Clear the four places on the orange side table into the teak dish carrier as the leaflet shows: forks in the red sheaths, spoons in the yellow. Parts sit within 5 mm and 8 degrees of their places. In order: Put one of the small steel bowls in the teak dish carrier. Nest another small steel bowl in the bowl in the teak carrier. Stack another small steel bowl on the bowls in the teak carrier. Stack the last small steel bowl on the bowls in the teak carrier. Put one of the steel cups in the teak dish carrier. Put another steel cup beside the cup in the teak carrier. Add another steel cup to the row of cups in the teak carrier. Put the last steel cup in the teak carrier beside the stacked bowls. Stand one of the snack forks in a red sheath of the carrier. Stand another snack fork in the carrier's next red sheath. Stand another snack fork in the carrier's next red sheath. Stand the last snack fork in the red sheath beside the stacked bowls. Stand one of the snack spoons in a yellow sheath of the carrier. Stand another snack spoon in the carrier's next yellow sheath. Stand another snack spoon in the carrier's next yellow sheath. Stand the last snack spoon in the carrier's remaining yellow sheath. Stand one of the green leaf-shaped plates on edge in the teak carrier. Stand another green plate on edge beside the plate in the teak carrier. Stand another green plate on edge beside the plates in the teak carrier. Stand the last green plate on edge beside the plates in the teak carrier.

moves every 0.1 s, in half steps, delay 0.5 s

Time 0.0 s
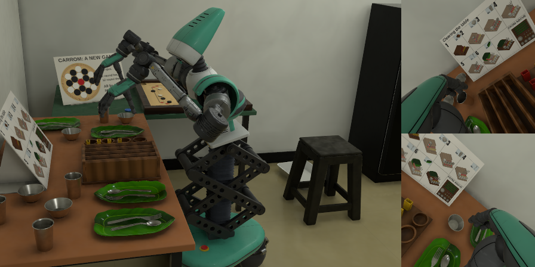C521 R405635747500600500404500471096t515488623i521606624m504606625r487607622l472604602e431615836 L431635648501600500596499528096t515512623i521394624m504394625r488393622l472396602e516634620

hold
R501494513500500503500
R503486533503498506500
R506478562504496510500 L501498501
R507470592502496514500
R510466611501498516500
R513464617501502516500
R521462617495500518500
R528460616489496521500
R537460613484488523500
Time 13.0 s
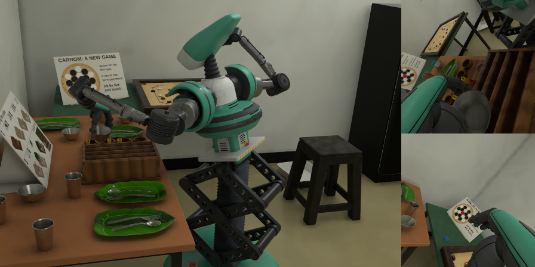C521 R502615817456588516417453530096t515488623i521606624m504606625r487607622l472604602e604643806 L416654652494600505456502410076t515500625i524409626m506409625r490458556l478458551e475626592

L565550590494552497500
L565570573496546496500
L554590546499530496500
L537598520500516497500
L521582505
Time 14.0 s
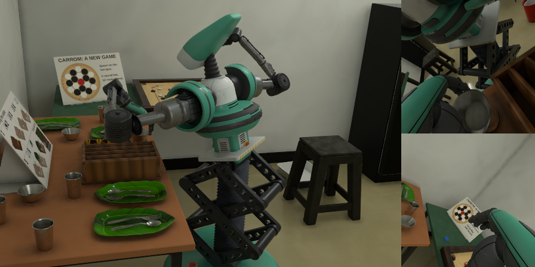C521 R502615817456588516417453530096t515488623i521606624m504606625r487607622l472604602e604643806 L444677700501600499404501474076t515500625i524408626m506409625r490457556l478458551e436638617

L497508503
L496516504499500499500
L497518503
L499516501
L500510500
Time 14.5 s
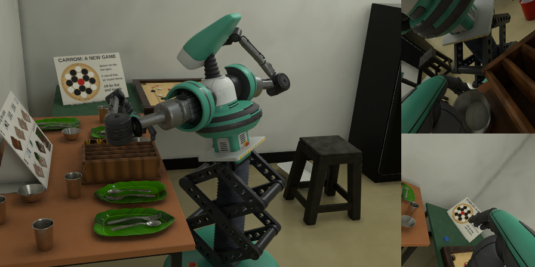C521 R502615817456588516417453530096t515488623i521606624m504606625r487607622l472604602e604643805 L446685700500600499403500474076t515500625i524408626m506409625r490457556l478458551e437640617

hold
hold
hold
hold
Lt500491501i499504501m500504500
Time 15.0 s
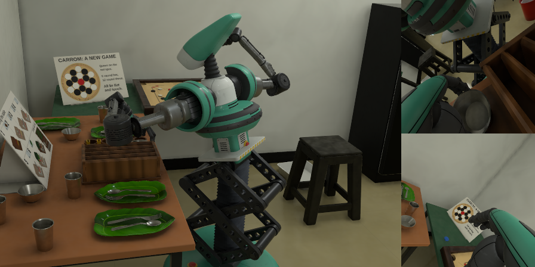C521 R502615817456588516417453530096t515488623i521606624m504606625r487607622l472604602e604643806 L445689700501600499403501474076t515500625i524408626m506409625r490457556l478458551e436641618

Lt500499500i500501500m500501500
Lt500501500i500499500m500499500
Lt500501500i500499500m500498500
Lt500501500i500498500m500498500
Lt500502500i500497500m500497500
Lt500508499i500494500m500490500r500500503l500501503
Lt500510499i500490499m500488500r500501504
Lt500507499i500491499r500502507l501502506
Ll501501504
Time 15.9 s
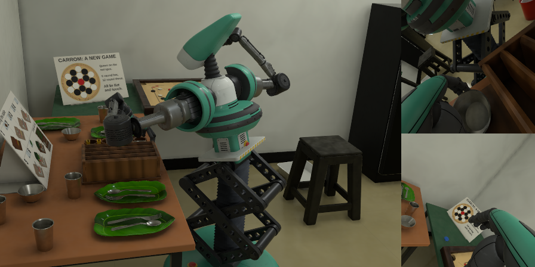C521 R502615817456588516417453530096t515488623i521606624m504606625r487607622l472604602e604643805 L445689700501600499403501474081t515502624i524406626m506407625r490457556l478458551e436641618

Lr500500504l500500503
Lr500500502l500500502
L500488500r500500502
L500470500l501501502
L501458499r500500502
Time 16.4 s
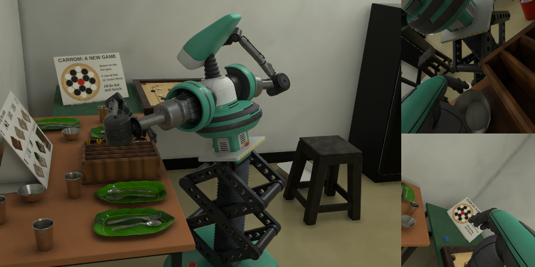C521 R502615817456588516417453530096t515488623i521606624m504606625r487607622l472604602e604643805 L445689700501600499403501474096t515512623i524394624m506395625r490459561l478460556e436641618

L501454499
L500464500e497486503
hold
hold
hold
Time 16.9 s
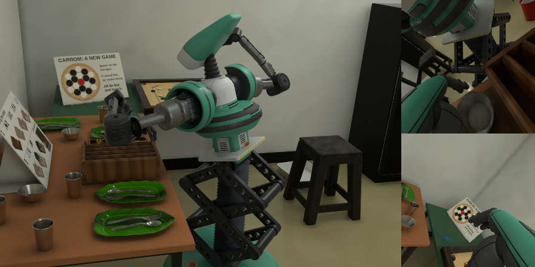C521 R502615817456588516417453530096t515488623i521606624m504606625r487607622l472604602e604643805 L445685700501600499403501474096t515512623i524396625m506394625r490459565l479461559e436640618

hold
L491484505499492501500
L475470515497482503500
L447474531496468507500
L419488545494456508500
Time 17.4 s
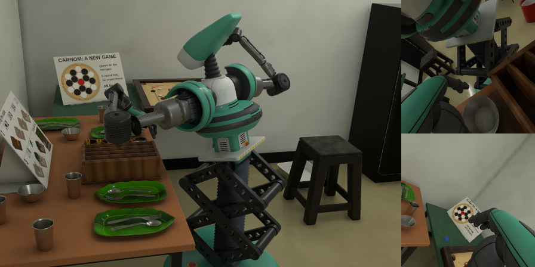C521 R502615817456588516417453530096t515488623i521606624m504606625r487607622l472604602e604643805 L445679700501600499403501474096t515512623i524396625m506394625r490459566l479461559e436638618

L403498555495448510500
L397506557495446510500e476498539
L397508557497446508500e476496542
L396508558500446508500e479500542
L395510557501446507500e480502543
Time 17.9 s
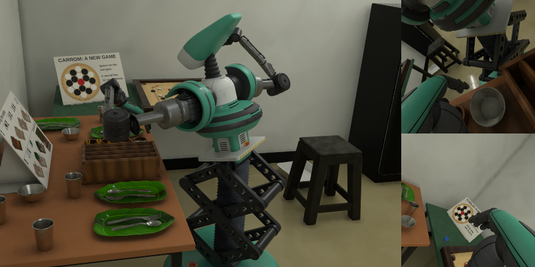C521 R502615817456588516417453530096t515488623i521606624m504606625r487607622l472604602e604643805 L436675705498600496409497458096t515512623i524396625m506394625r490459566l479461559e434638620

L393508553503446506500e481502545
L392508551504444504500e483502546
L392504551507444504500e484502550
L391504550508444503500e487500550
L391506547510444502500e488498552
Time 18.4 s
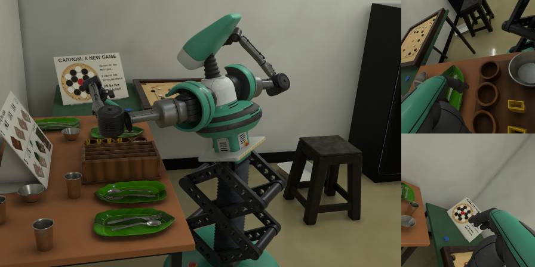C521 R502615817456588516417453530096t515488623i521606624m504606625r487607622l472604602e604643806 L408676720496599490442489420096t515512623i524396625m506394625r490459566l479461559e428638631

L394510541510446502500e491500552
L403514533510450502500e494502549
L433522522508464503500
L463528510506478503500
L483520502
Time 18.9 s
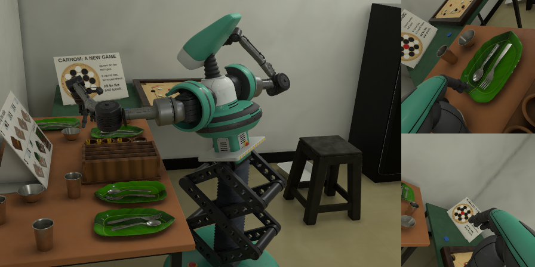C521 R502615817456588516417453530096t515488623i521606624m504606625r487607622l472604602e604643806 L379678734499600493490493401096t515512623i524396625m506394625r490459566l479461559e423638645

L496506501501496501500
L500500500
hold
L500500500
hold
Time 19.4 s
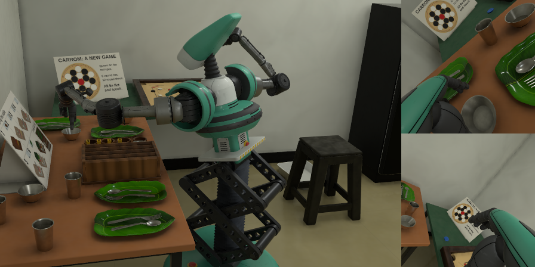C521 R502615817456588516417453530096t515488623i521606624m504606625r487607622l472604602e604643805 L360683740501600499523499403096t515512623i524396625m506394625r490459566l479461559e421639657

L499510501
L497526500501502501500
L496538498
L496540498
L500532500
hold
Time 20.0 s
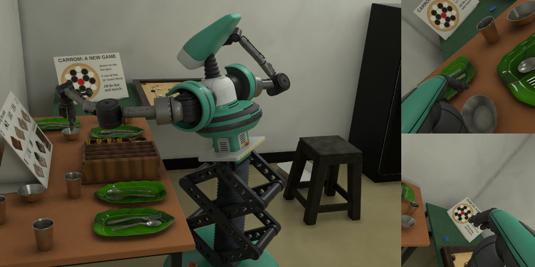C521 R502615817456588516417453530096t515488623i521606624m504606625r487607622l472604602e604643805 L360684741500600500524499403096t515512623i524396625m506394625r490459566l479461559e421640657

hold
hold
hold
hold
hold
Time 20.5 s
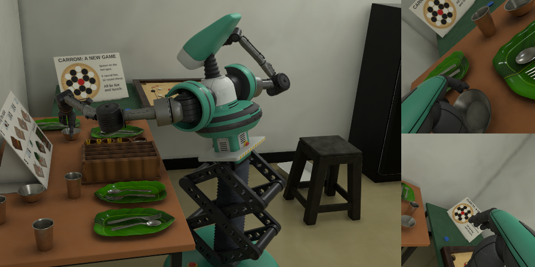C521 R502615817456588516417453530096t515488623i521606624m504606625r487607622l472604602e604643805 L359693741500600500523500403096t515512623i524396625m506394625r490459566l479461559e421644657

hold
Lt500496501i500505500m501505500
hold
Li500503500m500505500
Lt500493500i500494498m500505500
Lm500505500
Lt500494500m500505500
Lt500494500m500505500
Lt500493500m500505500
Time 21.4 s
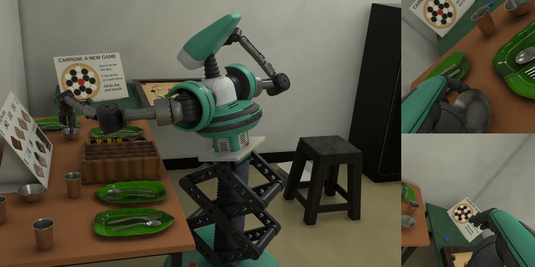C521 R502615817456588516417453530096t515488623i521606624m504606625r487607622l472604602e604643805 L359693741500600500523500403094t515509624i524402627m506398625r490459566l479461559e422644657

Lm500505500
Lt500496501i500498500m500502500
Lt500490501i500502501m500506500r500500498l500499498
Lt500483501i500505502m500509500r500500497l501500497
L503486500t500482500i500506502m500510500l501500497
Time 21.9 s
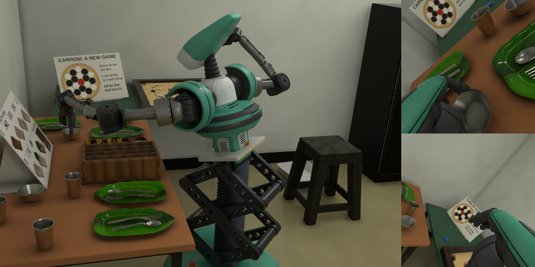C521 R502615817456588516417453530096t515488623i521606624m504606625r487607622l472604602e604643805 L359693741500600500523500403083t515501624i524400626m506405625r490459566l479461559e422644657

L501464499m500511499r500500497l501500497
L519444491500512500500i499505501m500512499r500500497
L553434475500532500500l500500498e502476458
L584438461499548499500r500500497l500500498e508478438
L604452450499554496500
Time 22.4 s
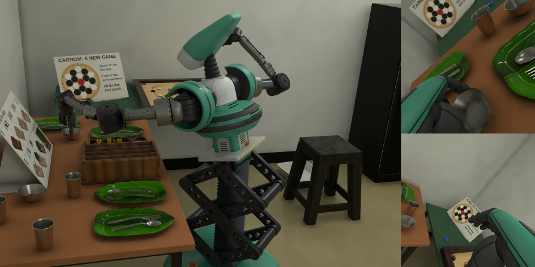C521 R502615817456588516417453530096t515488623i521606624m504606625r487607622l472604602e604643805 L359693741500600500523500403079t515497625i524401626m506406625r490459565l479461558e422644657

L611462446499558496500t501483500r499500497l500499498
L614470443500558497500
L614474443500558497500
L615476442499560496500r500499498l500499499e520492448
L615478442499560496500e522490453
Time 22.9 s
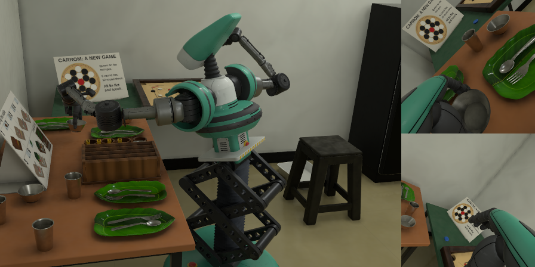C521 R502615817456588516417453530096t515488623i521606624m504606625r487607622l472604602e604643806 L370679736499600500503500400078t515497625i524402627m506406625r491460560l479461554e422639649

L615482442500558497500e523494454
L617486443500560497500r500498499l500499499e521496461
L618494442500560497500e523496463
L615504445499560499500
L611518449499558499500
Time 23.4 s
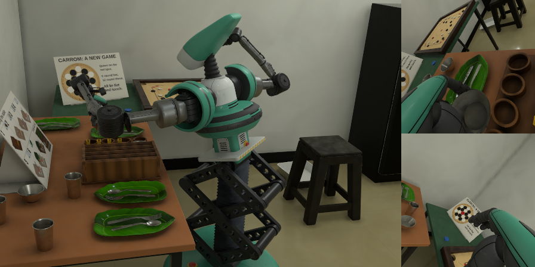C521 R502615817456588516417453530096t515488623i521606624m504606625r487607622l472604602e604643806 L400671721500600500451500413078t515497625i524402627m506406625r490459558l479460552e427638632

L588532462500548497500
L552540476500534497500
L523534490500518497500
L509516497
L503502500500502500500
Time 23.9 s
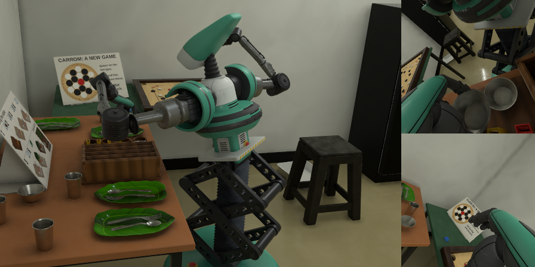C521 R502615817456588516417453530096t515488623i521606624m504606625r487607622l472604602e604643805 L432668706500600501413500451078t515497625i524402627m506406625r490457556l478458551e434637620

hold
hold
L500508500492500497500
L499518501485500492500
L499526501486500494500
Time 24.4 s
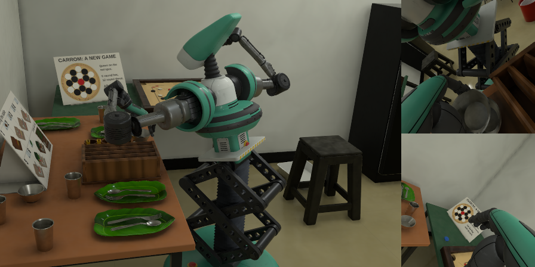C521 R502615817456588516417453530096t515488623i521606624m504606625r487607622l472604602e604643805 L445676700501600501403501476078t515497625i524402627m506406625r490457556l478458551e436639618

L497532500492500497500
L499532499
L500526500
L500514500
L500504500
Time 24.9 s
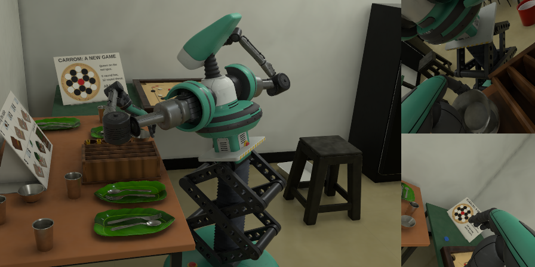C521 R502615817456588516417453530096t515488623i521606624m504606625r487607622l472604602e604643805 L445678700503600495403502477078t515497625i524402627m506406625r490457556l478458551e434640620

hold
hold
Lt500487500i499502501m501508500
Lt500496500i500501500m500503500
Lt500501500i500499500m500499500
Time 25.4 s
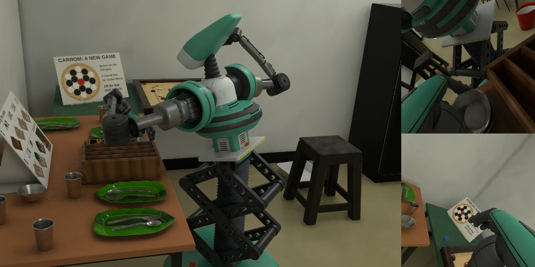C521 R502615817456588516417453530096t515488623i521606624m504606625r487607622l472604602e604643805 L444685700505600492403503477078t515497625i524402627m506406625r490457556l478458551e434643622

Lt500502500i500499500m500499500
Lt500502500m500498500
Lt500502500m500498500
Lt500507500i500499500m500493500r500501501l500501501
Lt500514498i500496499m500490500r500501502
Lt500511499i500495499r500502506l501502505
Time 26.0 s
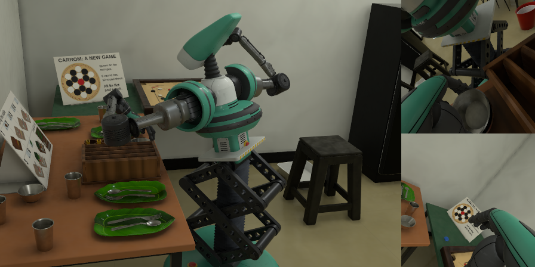C521 R502615817456588516417453530096t515488623i521606624m504606625r487607622l472604602e604643805 L445685700505600492403502477079t515497624i524401626m506405625r490457556l478458551e434643621

Li500496499r500501504l501501504
Li500497499l501501506
Lr500502503
L500496500r500502503l500501504
L500480500r500501503l500500502
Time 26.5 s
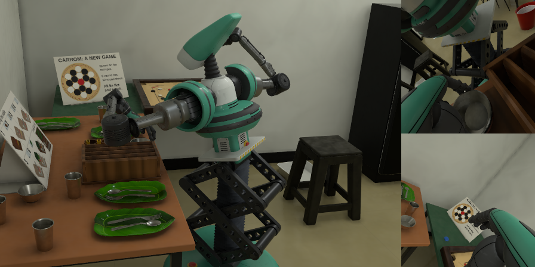C521 R502615817456588516417453530096t515488623i521606624m504606625r487607622l472604602e604643805 L445685700504600492403502477096t515509624i524398626m506396626r490458557l478459552e434643621

L501462501l500500501e496484501
L503454500r500499501
L501458499r500499501
L499474499r500499501
hold
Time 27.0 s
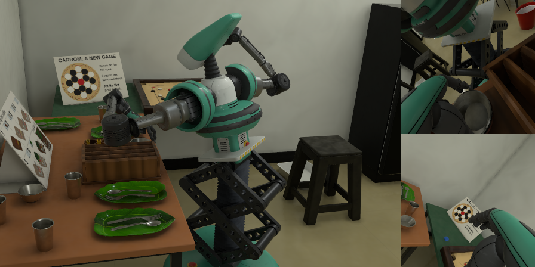C521 R502615817456588516417453530096t515488623i521606624m504606625r487607622l472604602e604643805 L444685700504600492403502477096t515513623i524394624m506394625r490461563l479461558e434642621

L500500500r500500501
hold
hold
hold
L498490515500494503500
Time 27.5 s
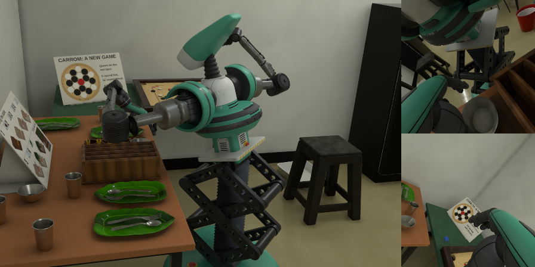C521 R502615817456588516417453530096t515488623i521606624m504606625r487607622l472604602e604643806 L445675700504600492403502477096t515513623i524394624m506393625r490460565l478461559e433639622

L496484537500486506500
L491492566500472508500
L484504594501460510500
L478512608502452511500
L476514612502450511500e475500561
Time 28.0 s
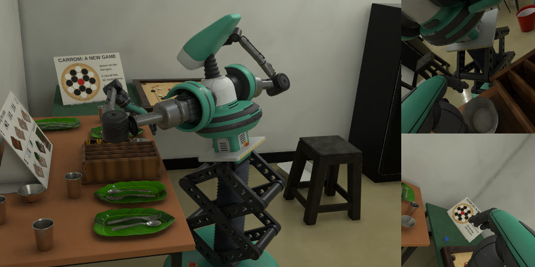C521 R502615817456588516417453530096t515488623i521606624m504606625r487607622l472604602e604643806 L445675700504600492403502476096t515512623i524394624m506393625r490460566l478461559e433639622

L473514612504448510500
L470512615505446509500
L469512614505446506500
L466510613504448504500
L465508612506448503500e490492575
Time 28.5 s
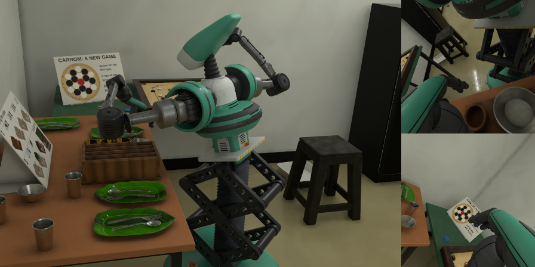C521 R502615817456588516417453530096t515488623i521606624m504606625r487607622l472604602e604643806 L440675723499600491416494446096t515512623i524394624m506393625r490460566l478461559e427641634

L465506612506446503500
L463504613506448503500
L463504613507450502500
L462502612507450502500
L461502610507452502500e518486587
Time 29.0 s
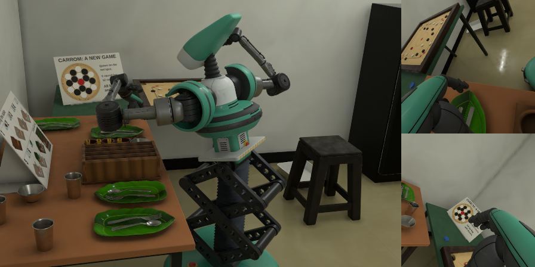C521 R502615817456588516417453530096t515488623i521606624m504606625r487607622l472604602e604643805 L431679753498600491452491413096t515512623i524394624m506393625r490460566l478461559e422641654

L465504606508456503500e524486587
L467508596510460505500e528494580
L475516570508472503500e525502559
L484520542506486503500
L492514518504494502500
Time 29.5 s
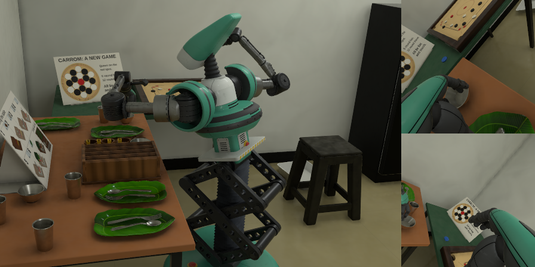C521 R502615817456588516417453530096t515488623i521606624m504606625r487607622l472604602e604643806 L421680784501600494498494400096t515512623i524394624m506393625r490460566l478461559e422639677

hold
hold
hold
L492518500
L484534501
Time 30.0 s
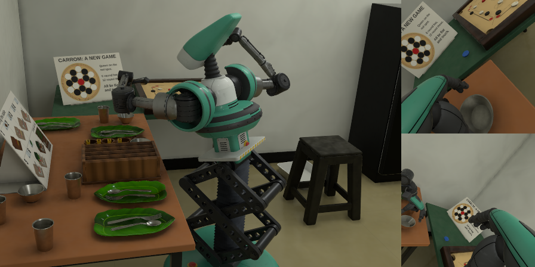C521 R502615817456588516417453530096t515488623i521606624m504606625r487607622l472604602e604643806 L415684803500600499523499403096t515512623i524394624m506393625r490460566l478461559e429638696

L489542502
L496538501
L501524499
hold
hold
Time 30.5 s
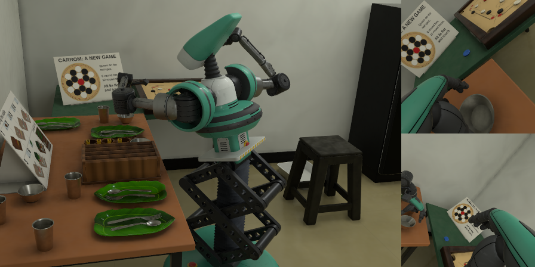C521 R502615817456588516417453530096t515488623i521606624m504606625r487607622l472604602e604643805 L413687804500600500523500403096t515512623i524394624m506393625r490460566l478461559e429639696

hold
Lt500492502i500505501m500505500
hold
Li500505501m500505500
Lt500497500i500505500m500505500
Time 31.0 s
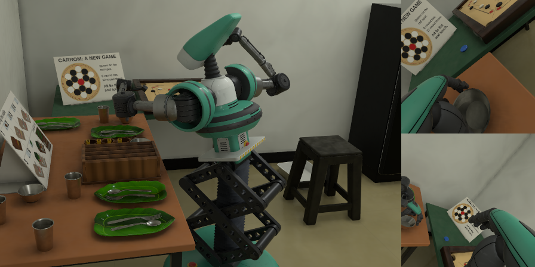C521 R502615817456588516417453530096t515488623i521606624m504606625r487607622l472604602e604643805 L413693804500600500523500403096t515512623i524394624m506393625r490460566l478461559e430643697

Li500505500m500505500
Lt500499500m500505500
Li500504500m500505500
Lt500503500i500499500m500505500
Lt500504499i500499500m500505500
L500500500m500505500
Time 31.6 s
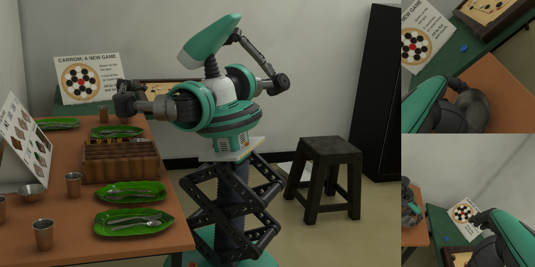C521 R502615817456588516417453530096t515488623i521606624m504606625r487607622l472604602e604643805 L413693804500600500523500403088t515505624i524403626m506401625r490460566l478461559e430643696

Lm500505500
Lm500505500
Lm500505500
Lm500505500
Lt500492502i500503501m500502500r500500499
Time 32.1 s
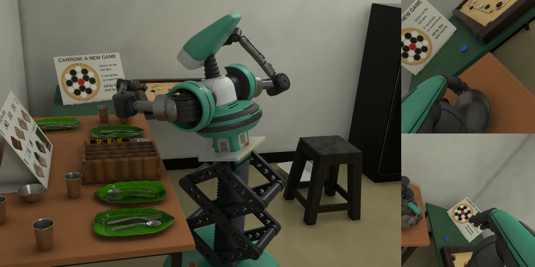C521 R502615817456588516417453530096t515488623i521606624m504606625r487607622l472604602e604643805 L412693804500600500523500403086t515507624i524404625m506408625r490460566l478461559e430643696

Lt500484503i500506501m500504499r500500497l500500498
Lt500478503i499509501m500507499l501500497
Lt500482502m500510498r500500497
L500486500t500485501m500512498r500500497l501499497
L500466500r500500497
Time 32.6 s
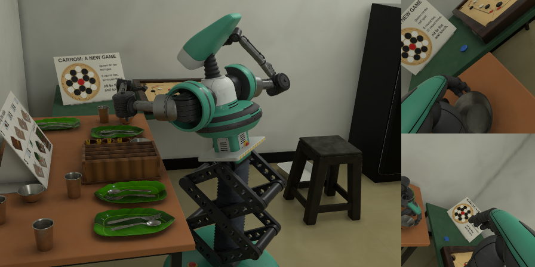C521 R502615817456588516417453530096t515488623i521606624m504606625r487607622l472604602e604643805 L412693804500600500523500403085t515509624i524404625m506414626r490460566l478461559e430643697

L508448479500504500500i500504500r500500497l500500498
L522440444499514501500t499486502r500500497l500500498e470474441
L531448413499526501500e464478414
L536464392499538501500r500499498l500499498
L540474384499546501500
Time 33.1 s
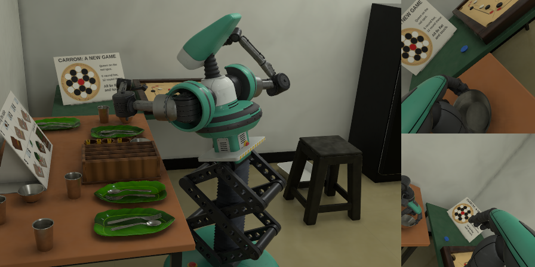C521 R502615817456588516417453530096t515488623i521606624m504606625r487607622l472604602e604643805 L412691804500600500523500403077t516503625i523409626m506412625r490460562l479460556e430642697

L541482380497550500500
L538482380496552498500t499485502r499499499l500499499
L537482378494554500500
L537480378496556498500e506498412
L536482377494556497500r500499499l500500499e512496416
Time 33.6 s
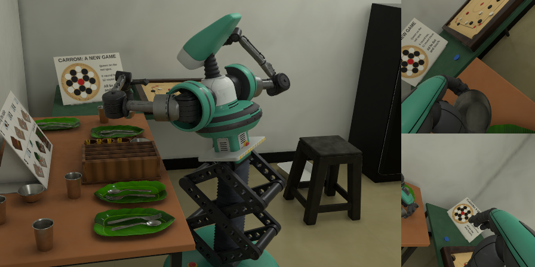C521 R502615817456588516417453530096t515488623i521606624m504606625r487607622l472604602e604643805 L420679784498600500501500400077t515503625i523410626m506412625r491460558l479459553e423638679

L534480378497556497500e517498421
L534482378497558497500
L534484378496558496500
L534486378496558496500
L533492379499558496500
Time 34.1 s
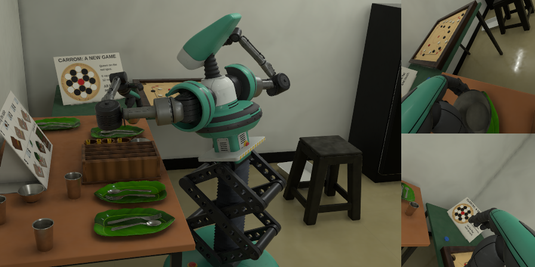C521 R502615817456588516417453530096t515488623i521606624m504606625r487607622l472604602e604643805 L430674752497600499454498411078t515503625i523410626m506412625r490459557l478458552e421640652

L531498384499556496500
L526510402497548497500
L516522436497532497500
L510522466497518497500t498486501m500511499r500499500
hold
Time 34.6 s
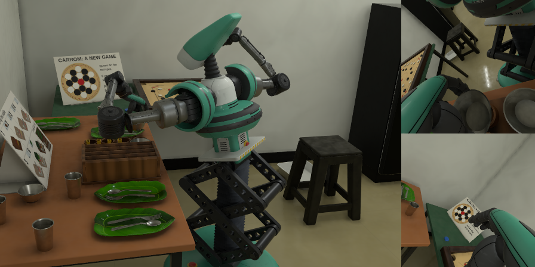C521 R502615817456588516417453530096t515488623i521606624m504606625r487607622l472604602e604643805 L440669719498600500415499447078t515503625i523410626m506412625r490458556l478458551e428639631

L501502499499502499500
hold
hold
L501512499499500501500
L503524500t501486502
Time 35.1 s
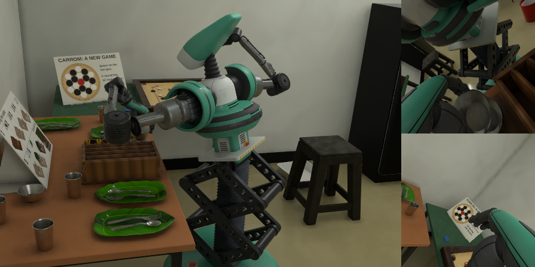C521 R502615817456588516417453530096t515488623i521606624m504606625r487607622l472604602e604643805 L445673700500600500403500476077t514503625i523410626m506412625r490457556l478458551e435639618

L504528502
L503528500
L501528499e503498494
L500524500
L500512500
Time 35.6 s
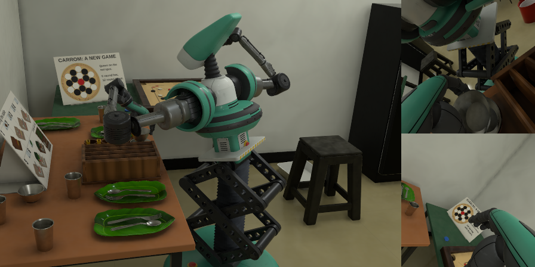C521 R502615817456588516417453530096t515488623i521606624m504606625r487607622l472604602e604643805 L445675700500600500403500476077t514503625i523410626m506412625r490457556l478458551e435639619

hold
L500498500501500501500
hold
Lt500490501i500502500m500509499
Lt500497501i500501500m500503500
